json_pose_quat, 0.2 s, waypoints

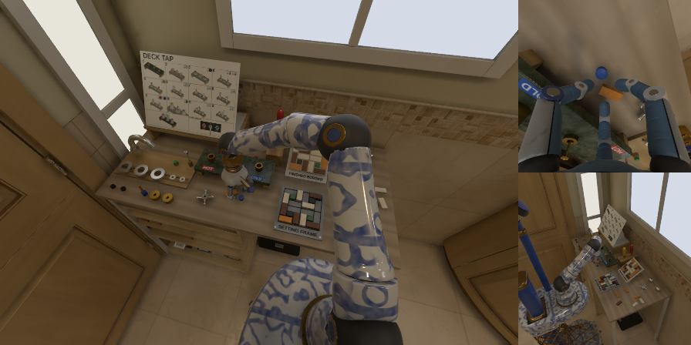R 423 366 46, 1 1 -100, -42 91 1, 37, tips 0 -26 146, 23 13 146, -23 13 147. Base. Camera 12 170 750, 58 15 -80, 25 -97 0
{"arm": {"position": [0.423, 0.366, 0.046], "rotation": [0.007, -0.213, 0.977, 0.006], "gripper": 0.037, "thumb": [0.000, -0.026, 0.146], "index": [0.023, 0.013, 0.146], "middle": [-0.023, 0.013, 0.147]}, "base": [0.000, 0.000, 0.000]}

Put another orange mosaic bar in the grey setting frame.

{"arm": {"position": [0.432, 0.381, 0.044], "rotation": [0.011, -0.233, 0.972, 0.006], "gripper": 0.038, "thumb": [0.000, -0.027, 0.147]}}
